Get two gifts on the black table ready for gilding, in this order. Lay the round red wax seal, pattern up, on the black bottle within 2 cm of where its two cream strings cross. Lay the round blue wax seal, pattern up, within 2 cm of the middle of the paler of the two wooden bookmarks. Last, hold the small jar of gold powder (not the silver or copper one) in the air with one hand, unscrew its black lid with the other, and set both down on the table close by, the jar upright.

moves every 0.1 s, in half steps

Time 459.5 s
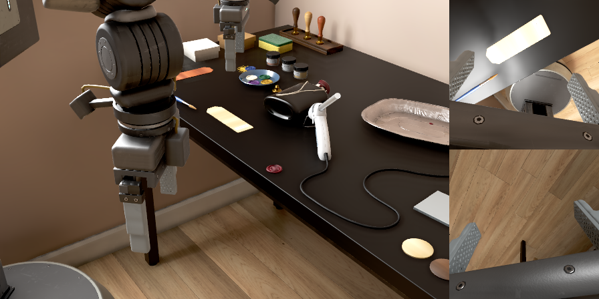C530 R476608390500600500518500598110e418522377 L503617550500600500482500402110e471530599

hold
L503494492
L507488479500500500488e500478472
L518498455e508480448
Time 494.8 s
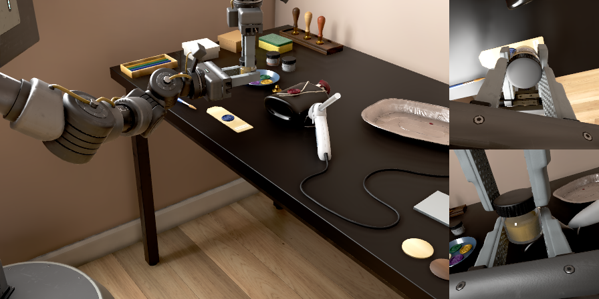C530 R514625553592500540540500408036e434613464 L510618551500600500512500401039e472531596

L522470537501498499500
L540484570500494497500e490488524
L557504596500492494500
L566520608502490493500
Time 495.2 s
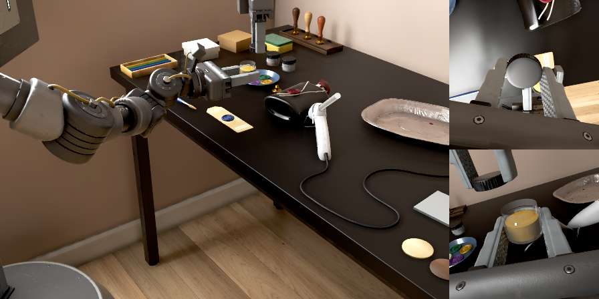C530 R514625553592500540540500408036e434613464 L518614564502600500515499401039e470529601

L569530611502488493500
L569530611502488493500
L566534611503488492500
L568540610504488490500
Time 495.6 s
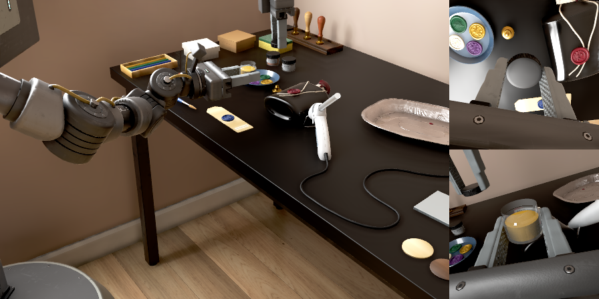C530 R514625553592500540540500408036e434613464 L532621587507600501523499403039e470536605

L560562593503490492500
L547590571503492494500
L529608544e519596471
L512608519
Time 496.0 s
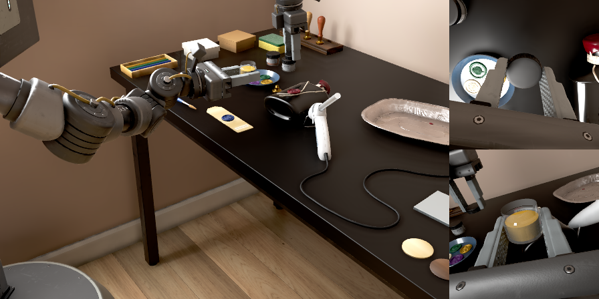C530 R514625553592500540540500408036e434613464 L542637603510599503529500404039e474552600

L501592501
L500566497
L500542497
L499526499
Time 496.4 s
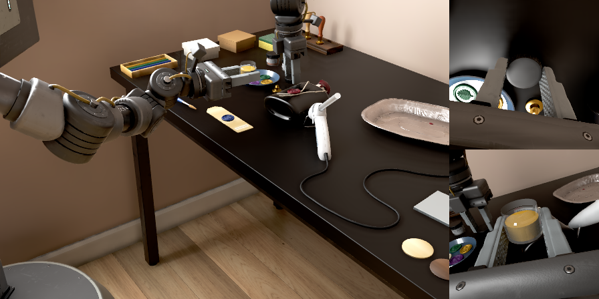C530 R514625553592500540540500408036e434613464 L542652604510599503529500404039e475564597

L500516497500500500513
hold
L500500500
hold
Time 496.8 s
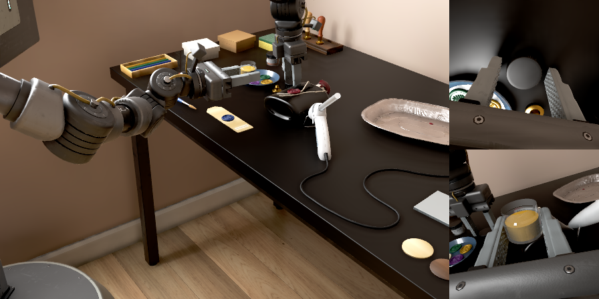C530 R514625553592500540540500408036e434613464 L542654603510599503529500404052e475565596

hold
hold
L499478499
L499452499
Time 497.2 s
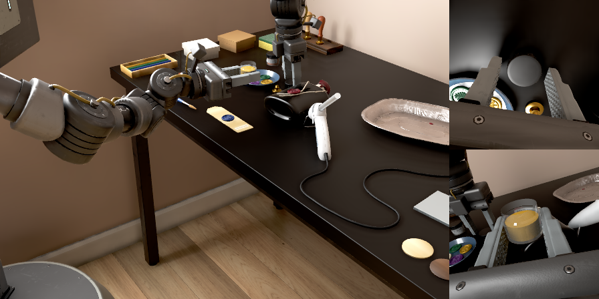C530 R514625553592500540540500408036e434613464 L542651603510599503529500404052e475564596

L500420500
L499400499
L493384490
L486382480500504500500e484412527
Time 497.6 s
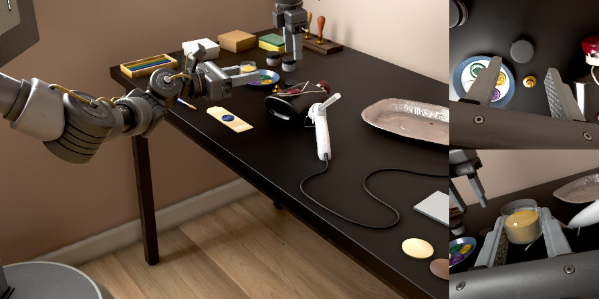C530 R514625553592500540540500408036e434613464 L542634603511599503529500404052e474551601

L475402463500530494500e472414549
L464430446502558490500
L454458427500578486500
L452474413497586483500
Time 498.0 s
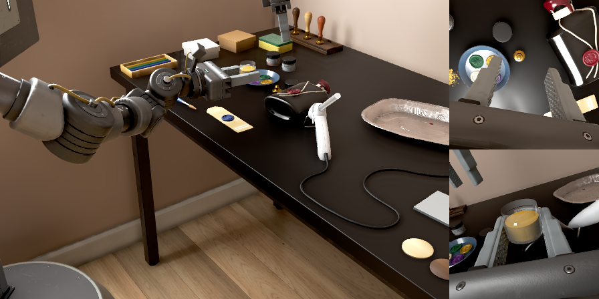C530 R514625553592500540540500408036e434613464 L534617590519598497486500401052e467536613

L445486403496592484500
L439490397492592486500e474490539
L436494394490590487500e481492527
L436494394489586489500
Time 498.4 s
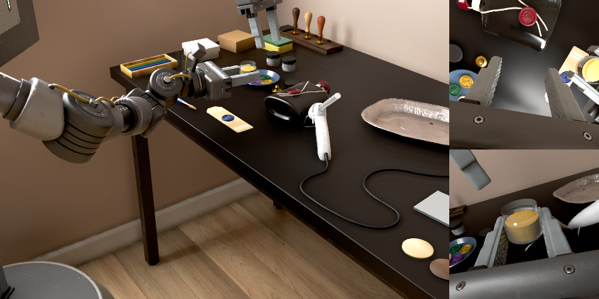C530 R514625553592500540540500408036e434613464 L521615569522595479429501430052e461534622

L436496400487576493500
L442498412487562496500
L456504432492538497500
L471510453
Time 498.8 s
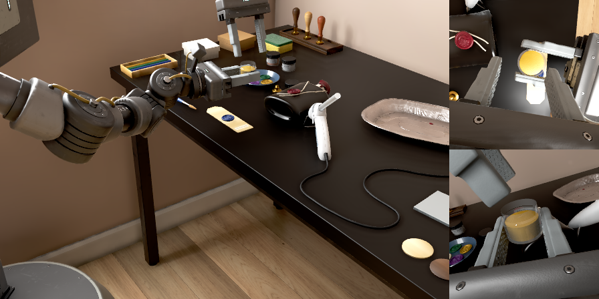C530 R514625553592500540540500408036e434613464 L511615553516593466408501460052e461535623

L486508477
hold
hold
L500500500
